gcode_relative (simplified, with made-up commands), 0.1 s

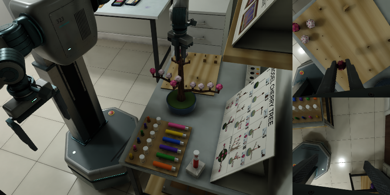R 382 -399 288, 0 0 -100, 0 -100 0, 128. L 454 330 81, 0 0 -100, 97 -25 0, 25. Camera 950 -576 868, -46 54 -71, 82 55 -11

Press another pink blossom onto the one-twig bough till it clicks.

T2 G91 G1 X8.2 Y-8.7 Z23.3 A-0.1 B-0.1 C-0.4 S0.0
